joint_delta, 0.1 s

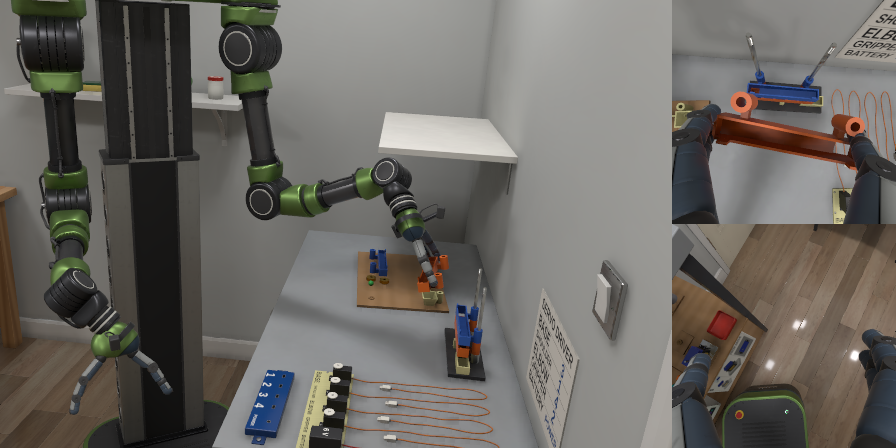R joints 4 -12 95 47 -65 61, 489 -169 810, 50 0 -87, 0 -100 0, 126, tips 0 -88 137, 12 87 139, -12 87 139. L joints 40 4 111 33 -76 98, 512 523 1006, 32 41 -85, 82 -57 4, 126, tips 0 79 143, 12 -75 145, -12 -79 143. Torso joints 715. Base. Camera 1577 -265 1556, -84 42 -33, 43 90 5

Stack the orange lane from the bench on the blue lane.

R500499501500500500500t500500500i500500500m500500499 L515626429468418619498t500478507i500515505m500519506 B500500500
